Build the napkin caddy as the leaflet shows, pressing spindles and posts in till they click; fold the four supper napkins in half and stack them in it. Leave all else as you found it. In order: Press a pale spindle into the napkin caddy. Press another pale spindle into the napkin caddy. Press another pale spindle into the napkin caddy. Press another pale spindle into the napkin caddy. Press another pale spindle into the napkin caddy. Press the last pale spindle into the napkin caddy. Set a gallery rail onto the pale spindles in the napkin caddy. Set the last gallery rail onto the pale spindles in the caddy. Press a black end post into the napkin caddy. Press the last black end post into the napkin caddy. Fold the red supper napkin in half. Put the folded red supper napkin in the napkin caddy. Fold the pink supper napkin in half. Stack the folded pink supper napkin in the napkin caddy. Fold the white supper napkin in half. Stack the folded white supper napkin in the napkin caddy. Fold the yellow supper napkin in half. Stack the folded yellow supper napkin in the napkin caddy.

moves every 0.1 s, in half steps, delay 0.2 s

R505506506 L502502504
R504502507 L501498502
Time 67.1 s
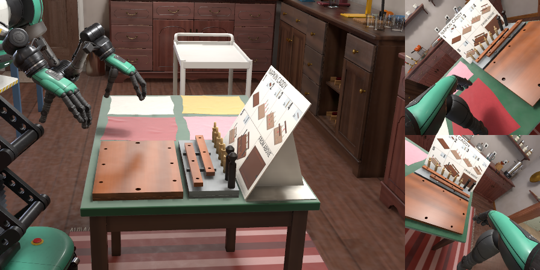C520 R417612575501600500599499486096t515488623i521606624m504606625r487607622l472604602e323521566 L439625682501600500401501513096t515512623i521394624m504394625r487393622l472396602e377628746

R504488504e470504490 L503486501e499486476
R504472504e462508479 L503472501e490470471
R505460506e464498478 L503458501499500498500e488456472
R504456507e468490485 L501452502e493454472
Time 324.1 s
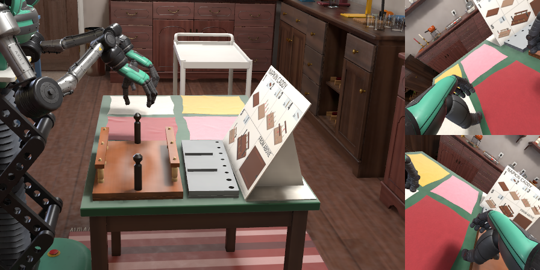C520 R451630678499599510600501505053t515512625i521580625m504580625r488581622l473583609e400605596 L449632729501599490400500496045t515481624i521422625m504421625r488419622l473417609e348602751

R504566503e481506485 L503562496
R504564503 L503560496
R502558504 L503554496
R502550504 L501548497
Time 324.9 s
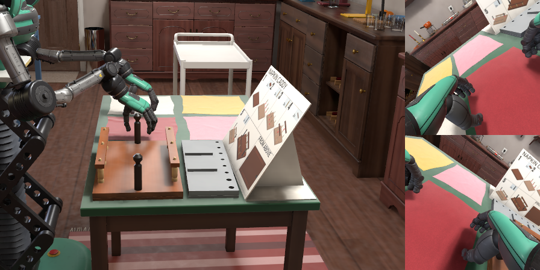C520 R451653679499599510600501505053t515513625i521580625m504581625r488581622l473583609e396607595 L449653727501599490400500495052t515487624i521420625m504420626r488419622l473417609e345605746

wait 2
R503506501 L503506501
hold
L501506502
hold
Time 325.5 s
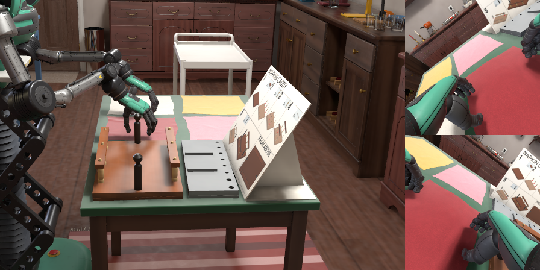C520 R451654679499599511600500505053t515513625i521580625m504581625r488581622l473583609e395608595 L449654727501599490400500495052t515487624i521420625m504420626r488419622l473417609e345605746

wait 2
R503506501 L505506502
R503508501499500498500 L505510502
R504512503 L503514501499500498500
R502516504500500496500 L503514501500498496500
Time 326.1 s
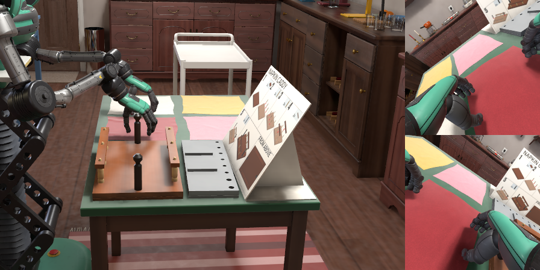C520 R451654679499599511600500505053t515513625i521580625m504581625r488581622l473583609e395608595 L449654727501599490400500495052t515487624i521420625m504420626r488419622l473417609e345605746

R501516502500500496500 L503516501
R503514501 L503514501499500498500
R504512500499500498500 L503514501499500498500
hold
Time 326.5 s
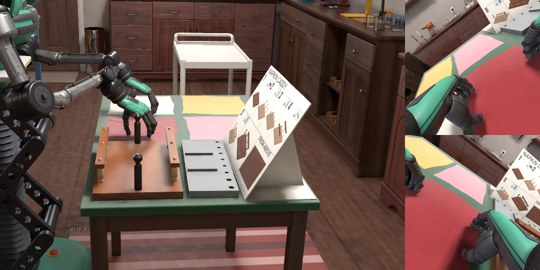C520 R451656680502599510600498505053t515513625i521580625m504581625r488581622l473583609e394608595 L449656727503599490400502495052t515487624i521420625m504420626r488419622l473417609e344605745

hold
hold
R504506503 L504506500
R504508503 L504508500
R503510501 L504510500
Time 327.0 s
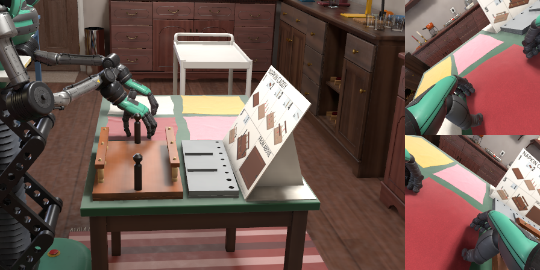C520 R451657680502599510600497505053t515513625i521580625m504581625r488581622l473583609e394608595 L449657727504599490400503495052t515487624i521420625m504420626r488419622l473417609e344605745

R501510502 L503510501
R501512502 L503510501
R503512501 L503512501
R503514501500500500500 L503514501
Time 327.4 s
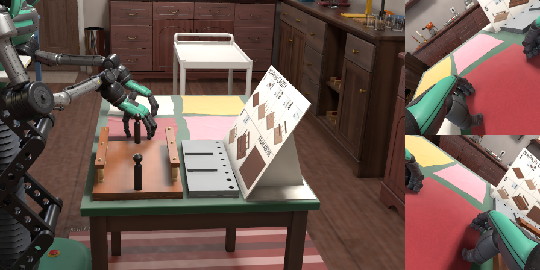C520 R451658680502599510600497505052t515513625i521580625m504581625r488581622l473583609e394608596 L449658727504599490400503495052t515487624i521420625m504420626r488419622l473417609e344606745

R503512501
hold
L503512501m500500499
hold
Rt501500500 Lt500500501
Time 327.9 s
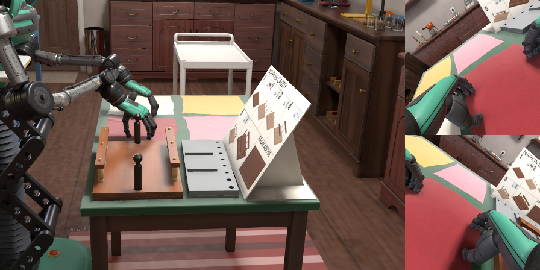C520 R451658680502599511600497505052t515513625i521580625m504581625r488581622l473583609e394608596 L449658727504599490400503495052t515487624i521420625m504420625r488419622l473417609e344606745

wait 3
Rt501500500
R504512500498500501500 L503514501501500502500
R504512500499500503500 L503514501499500503500
R505512502499500503500 L503514501498500505500
R504512500497500504500
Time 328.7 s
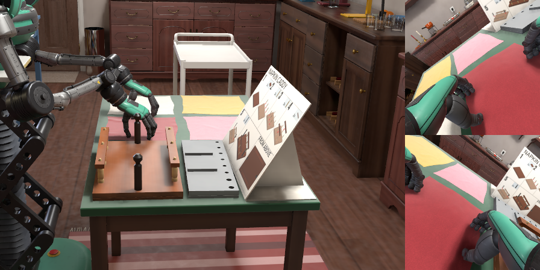C520 R451658680501599511600498505052t515513624i521580625m504581625r488581622l473583609e394608596 L449658727502599489400502495051t515486625i521420625m504420625r488419622l473417609e345606745

R503512501 Lt499501499
R503514501 Lm500500501
Rm499500501 L503514501
hold
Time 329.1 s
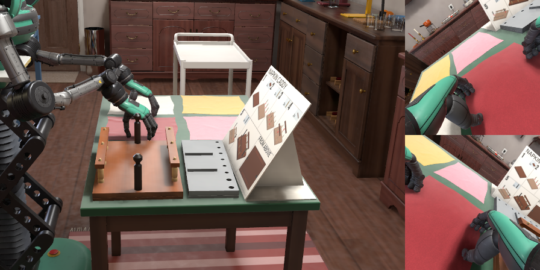C520 R451658680500600510600499505052t515513624i521580625m504580625r488581622l473583609e395608596 L449658727501599489400500495051t515486624i521420625m504420624r488419622l473417609e345606745

hold
Rt501501500m499501501 Lm500499501
hold
Lt500500501m500498502
Rt501502500m500501501
Lm499498502
Rt501505500i500496500m500497501r500496500l500497500 Lt500496500i500504500m500503501r500504500l500504500
R502514499501502502500t500505500i500495500m500495500r500495500l500496500 Lt500495500i500505500m500505500r500505500l500505500
Rt500505500i500495500r500495500l500496500 Li500505500r500505500l500505500
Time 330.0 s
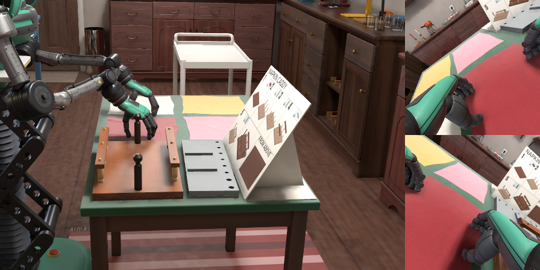C520 R451658680501600510600499506052t515513624i521580625m504580625r488581622l473583609e395608596 L449658727502599489400501495051t515487625i521420625m504421625r488419622l473417609e345606745

Rt500505500i500495500m500495500r500495500l500496500 Lt500495500i500505500m500506500r500505500l500506500
Ri500495500m500499500r500495500l500496500 Li500505500r500505500l500505500
Ri500495500r500495500l500496500 Lt500494500i500505500r500505500l500505500
R502514499498500501500t500505500i500495500r500495500l500496500 Lt500494499i500505500r500505500l500505500
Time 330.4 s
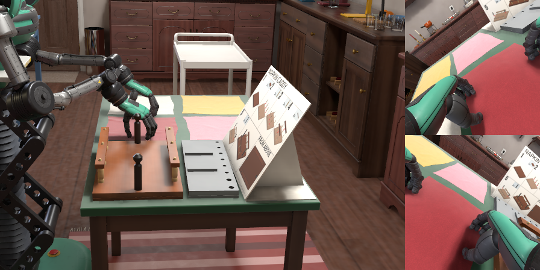C520 R451658680501599510600499505045t515515625i521573625m504580625r488573622l472577609e394608596 L450658727502599489400501495043t515483625i521428625m504422626r488426622l472425609e345606745

Rt500505500i500495500m500500501r500495500l500496500 Lt500494499i500505500r500505500l500505500
Rt500506500i500495500r500495500l500495500 Lt500494499i500505500m500506499r500505500l500505500
Rt500506500i500495500r500495500l500495500 Lt500496500i500505500r500505500l500505500
Rt500502500i500495500r500495500l500495500 Lt500497500i500505500r500505500l500505500
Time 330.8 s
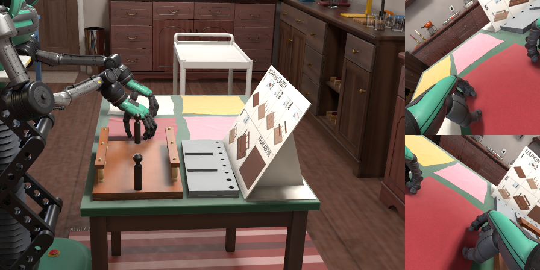C520 R451658680501599510600499505042t515516625i521567625m504581625r488568622l472572609e394608596 L450658727502599489400502495035t515477624i521433625m504422626r488432622l472431609e345606745

R504514500i500495500m500499500r500495500l500495500 Lt500497500i500505500r500505500l500505500
Ri500495500r500495500l500495500 Lt500496500i500505500m500501500r500505500l500505500
Ri500495500r500495500l500494500 Li500505500r500505500l500505500
R503512501i500494500r500494500l500494500 Lt500496500i500505500r500505500l500505500
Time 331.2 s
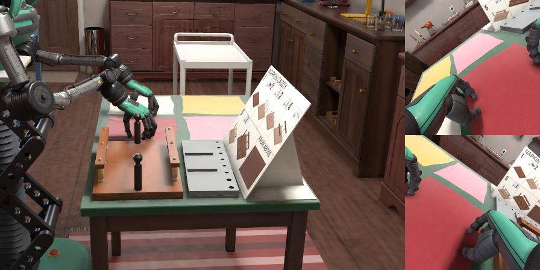C520 R451658680501599510600499505039t515516625i521560626m504580625r488561622l472565609e394608596 L450658727502599489400502495026t515473624i521440625m504423625r488439622l472438609e345606745

Ri500494500r500494500l500494500 L500516500t500496500i500505500m500500501r500505500l500505500
Ri500494500r500494500l500494500 L500516500t500496500i500506500r500505500l500505500
R504514500i500494499r500494500l500494500 Lt500495500i500506500r500505500l501505500
Ri500494499r500494500l501494500 Lt500495500i500506499r500506500l501505500
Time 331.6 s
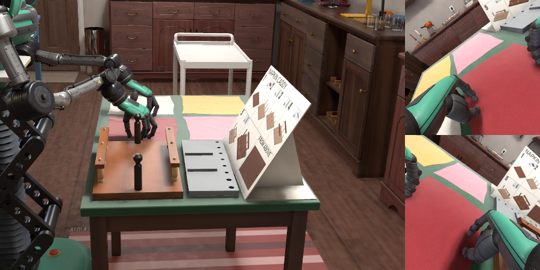C520 R451658680501600510600499505035t515516625i521553626m504580625r488553622l472557610e394608596 L449658727502599490400502495021t515470625i521446626m504421625r488445622l472444609e345606745

Rt501513498i500496498m500497499r500508499l501507500 L500514500t500494500i500505499r500506500l500505500
Rt502524495i499492496m500494499l501508500 Lt500493500m500501500
Rt503534490i499488494m500491498 L503516501t500493500l500502500
Rt502527491i499489495m500491499r500502500l500501500 Lt500493500m500501500
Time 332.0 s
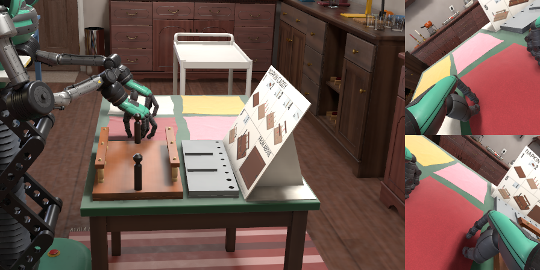C520 R451658680501600510600499505029t515519625i521547624m504580625r488554621l473557610e394608596 L449658727502599490400501495014t515465625i521452625m504421626r488452622l472450609e345606745

R500512500t502518494i500489496m500491499r500498501l500498500 Lt500493499i500501500r500498500l500499500
Ri501487494r500497500l500497500 L503514501t501484494i499507497m500505499r500491500l500491500
R505504502500500500500t503517494m500493500r500496500l500497500 L505504502500500500500t502474489i498512495m500508499
Rt503518493i499486493m500494499r500496500l500496500 Lt504470485i498516492m500510498
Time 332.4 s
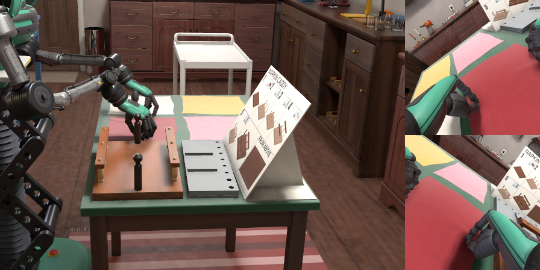C520 R451658680501599510600498505006t514538621i520546624m504572624r488558622l473559610e394608596 L449658727501599489400501495010t515461625i521452625m504421625r488450622l472449609e345606745

Rm500495500r500496500 Lt505473487
Rt504519492m500497499r500497500l500497500
Rm500498500 Lt507479490
Rt501497503i499501500m500500502r500496500l500495500 Lt507487493i499511494
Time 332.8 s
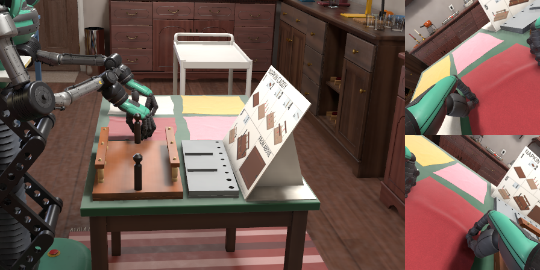C520 R452658680501599510600498505001t514539621i522546624m504566623r488553622l473555610e394608596 L449657727501599489400501495000t510448620i520455624m504431623r488444622l472442609e345606745

Rt501498503m500499502r500495500l500494499 Lt504512506i501494502m500498502r500502500l500502500
Rt501500503m500498502 Lt503511506i502493502m500502502r500505500l500505500
Rt501504501i500499500m500497501
Rt501505500m500496500r500499500 Lm500505500l501503500
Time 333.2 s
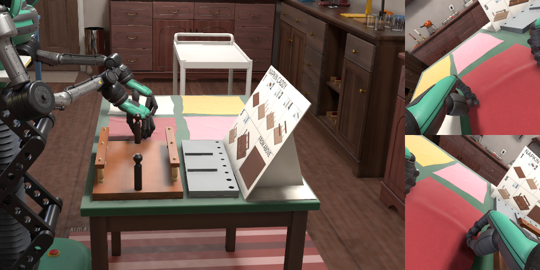C520 R452658680501599510600498505003t514538624i521548625m504564625r487548622l472549609e394608596 L449657727501599489400501495000t510451622i521453624m504430625r488446622l472444609e345606745

Rt501507500m500495500 Lt503506502m500505500
Rt501507500m500495500 Lm500505500
Rt501508499m500495500 Lm500505500
Rm500495500 Lm500505500
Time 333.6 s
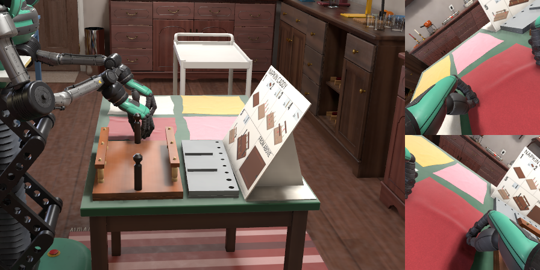C520 R452658680501599510600498505000t514541626i521550625m504559626r487547622l472549609e394608596 L449657727501599489400501495000t511452623i522452624m504437625r488449622l473447609e345606745

Rm500494500 Lm500505500
Rm500494500 Lm500505500
Rt502514496i499493497m500497498 Li501497501m500505500
Rt503524491i498487495m500495497 Li501498501m500506500
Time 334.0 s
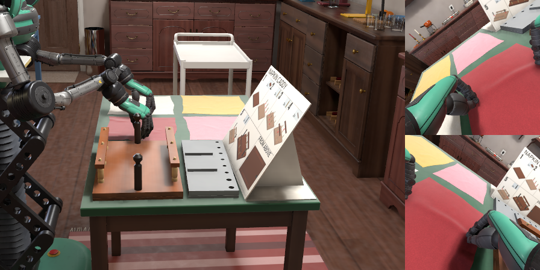C520 R452658680502599510600498505000t514543626i522551626m504556626r488547622l472549609e395608596 L449657727501599489400501495000t511454623i522451624m504442626r488449622l473447609e345606745

R500506500499500503500t505533485i497481492m501493496 L503502501t502501500m500506499r500501500
R499502498 L503500501503500501500t502496500i499503500m500506500r500504500l500504500
R501498497496500502500 L503498501505500502500i499504499m500506500
R501494497494500501500 L502496499505500502500t502495498i499502499m500502499
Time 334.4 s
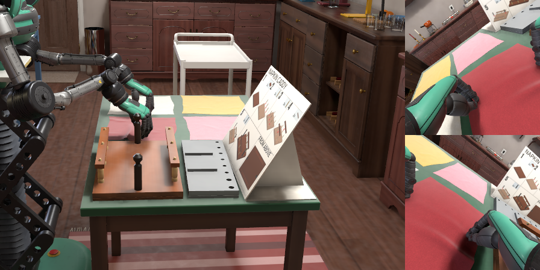C520 R451658680501600510600499505000t512549624i522548625m504555625r488547622l472549609e394608596 L449657728501599490400501495000t513458625i523449626m504448626r488450622l472448610e345606745

R502490499494500501500i497485493m500492496 L502494499505500502500t503482493i498510496m501507496
R502492499495500503500 L503496501505500502500t501498499i499500500m500500499r500497500l500496500
R504496498 L503496501t502496498i499502499m500502498
R504500498496500502500t504497501i500501500m500500499r500502500l500501500 L503500501503500501500t501500499i499500500m500501499r500497500
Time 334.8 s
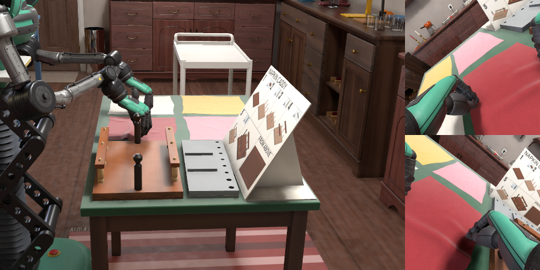C520 R451655679500600506600500505000t511549624i521548625m504556626r488547622l472549609e395608597 L449655728500600494400500495000t513456625i522450625m504449626r488452622l473450609e346606745

Rt503493500i501503501m500501500r500504500l500504500 Lt501498499
Lt501496499i500502499m500502499
Rt503501498i501499500m500499500
Rt503502499m500498500
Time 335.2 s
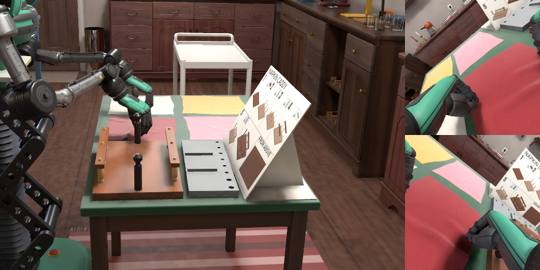C520 R451655678499600504600501505000t511546624i521550626m504557625r488550622l472551609e395608597 L449654728500600496400500495000t513458624i522449626m504449626r488449622l472447609e346606745

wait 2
Rm500499499
L503504501
Rt502493502i500506502m500506501r499508502l498507502 Lt501504501i501494502m500494502r499492502l498493501
Rt501469504i503527504m499527504r498530505l496522503 Lt501528503i501473504m499471504r499476505l495476502
Rt501450501i501545501m500540502r499542503l498542497 Lt499549500i503456501m499452501r499454502l498457496
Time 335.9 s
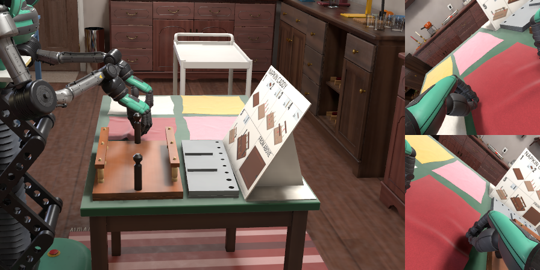C520 R451655678499600504600501505000t512544623i522551626m504557625r487553622l472554609e395608597 L449654728500600495400500495000t513457624i522448626m504448626r487447622l472445610e346606745

Rt501453498i501543498m501539499r500540498l502541492 Lt501548497i499458498m501456498r500454497l502460492
Rt501470496i498527496r502524496 Li497471495m501474496r501470495l503478493
Rt501487497i498517495m501512497r502514496l503512495 Lm501489497l503491495
Rm500505498r501507498 Ll501496498
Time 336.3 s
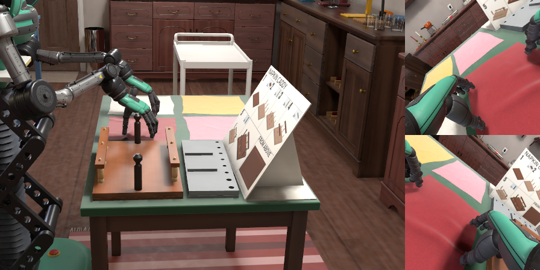C520 R451655678499600504600501505086t514495625i524594628m504598627r486597625l470597606e395608597 L449654728500600495400500495089t514505625i524403627m503400627r486400624l470402606e346606745

Rt501499500i499506498 Ll501496498
Ll500498499
hold
hold
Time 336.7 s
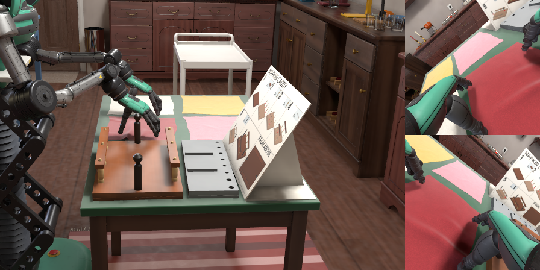C520 R451655678499600504600501505096t515487623i522602625m504606625r488606622l472603603e395608597 L449654728500600496400500495096t515512623i521395624m504394625r487394622l472396602e346606745

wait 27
L504506500
L504508500
R504508503 L503510501
R504510503499500498500 L503512501
R503510501 L503512501
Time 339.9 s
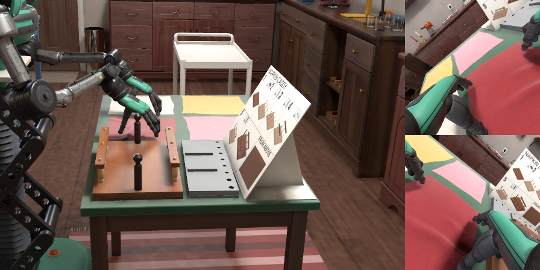C520 R451655678499600504600501505096t515488623i521603625m504606625r488606622l473603603e395608597 L449654728500600496400500495096t515513623i521395624m504394625r487394622l472396602e346606745

R503510501 L503512501
R503510501 L503512501
R504508503502500499500
hold
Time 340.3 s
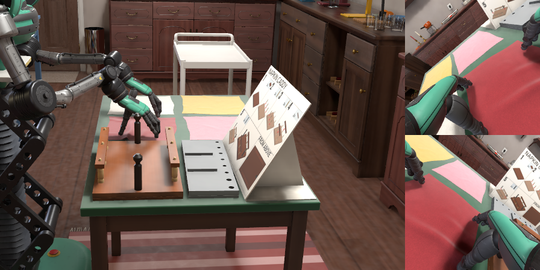C520 R451656678500600504600500505096t515488623i521603625m504606625r488606622l473603603e395608597 L449656728500600496400500495096t515513623i521395624m504394625r487394622l472396602e346606744

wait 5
R503506501 L503508501
R503510501 L503510501
R503512501 L503510501
R503510501 L504510500
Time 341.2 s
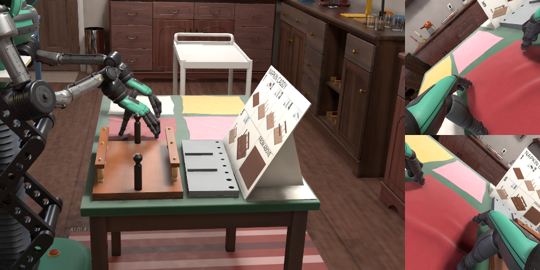C520 R451656678500600505600500505096t515488623i521603625m504606625r488606622l473603603e395608597 L449657728500600495400500495096t515513623i521395624m504394625r487394622l472396602e346606744

R503510501 L504510500
R503512501 L503510501
R503512501 L503510501
R503510501 L503512501500500500500
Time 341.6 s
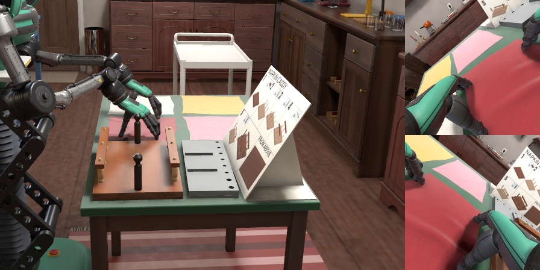C520 R451658678500600505600500505096t515488623i521603625m504606625r488606622l473603603e395608597 L449658728500600495400500495096t515513623i521395624m504394625r487394622l472396602e346606744

R503512501
hold
Rm500500501
hold
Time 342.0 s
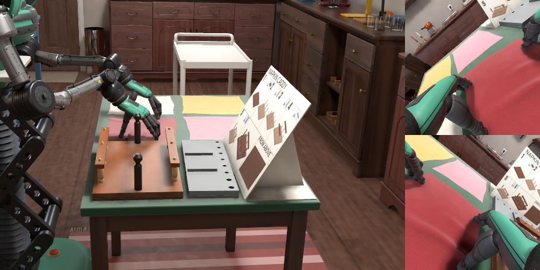C520 R451658678501600505600499505096t515488623i521603625m504606625r488606622l473603603e394608597 L449658728501600496400501495096t515513623i521395624m504394625r487394622l472396602e345606744

hold
L503512501m500500501
hold
hold
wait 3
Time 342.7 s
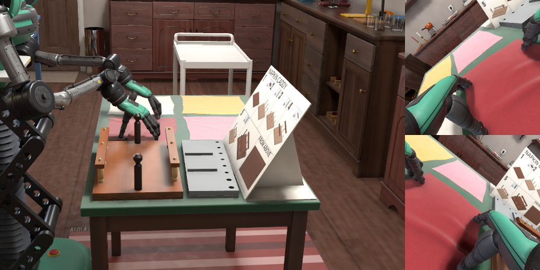C520 R451658678501600505600498505096t515488623i521603625m504606625r488606622l473603603e394608597 L449658728502600496400502495096t515513623i521395624m504394625r487394622l472396602e345606744

hold
hold
hold
Rm500500501
Rt501501500
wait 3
Rt499499500
hold
hold
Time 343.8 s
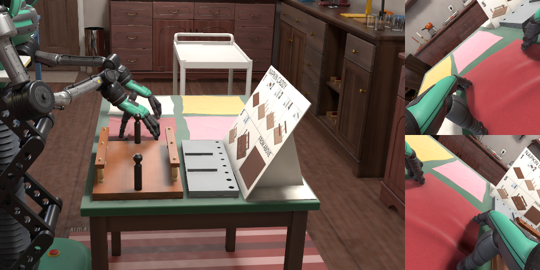C520 R451658678502600505600498505096t516488623i522604625m504606626r488606622l472603603e394608597 L449658728502600496400502495096t515513623i521395624m504394625r487394622l472396602e345606744

hold
hold
Rm500501500
hold
hold
R505512502
hold
hold
Rt501501500
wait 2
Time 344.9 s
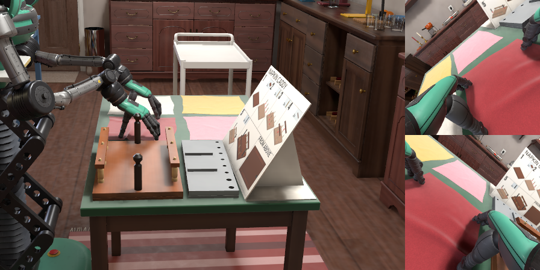C520 R451658678502600505600498505096t515487623i522604625m504606625r488606622l472603603e394608597 L449658728502600496400502495096t515513623i521395624m504394625r487394622l472396602e345606744

hold
Rm501501500
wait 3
Rt500501500
hold
Rt499501500
hold
Rt499501500m501502501
Rt500503500
Rt500503501
Rt500499500
hold
Rt500497500
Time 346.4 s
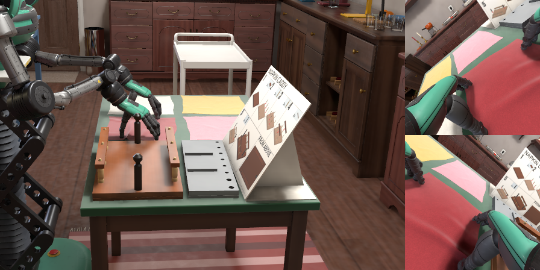C520 R451658678502600505600498504096t515491623i522604625m504606626r488606622l472603603e394608597 L449658728502600496400502495096t515513623i521395624m504393625r487394622l472396602e345606744

hold
Rm501502500
hold
L504512503499500503500
R503512501499498503500
R503510501t501499500m501503499 L503512501501500502500
hold
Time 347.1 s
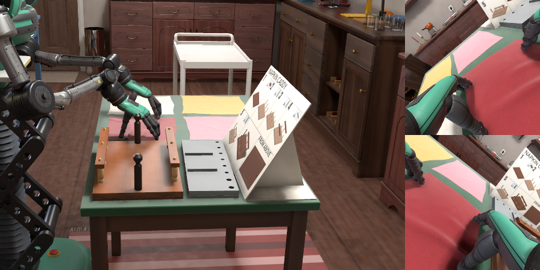C520 R451658678502600505600498504096t515488623i522604625m504606626r488606622l472603603e394608597 L449658728502600496400502495096t515513623i521395624m504394625r487394622l472396602e345606744

R505510502501500502500 Lm499500500
Rm500502500
R503510501
Lt501499500
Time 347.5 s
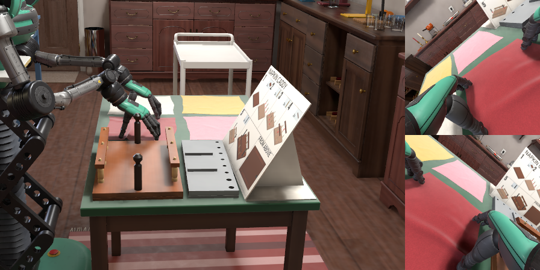C520 R451658678502600505600498505096t515488623i522604625m504607625r488606622l472603603e394608597 L449658728503600496400502495096t515513623i521395624m504394625r487394622l472396602e345606744

hold
Rm500501500
hold
L504510503499500503500
Lm500499500
hold
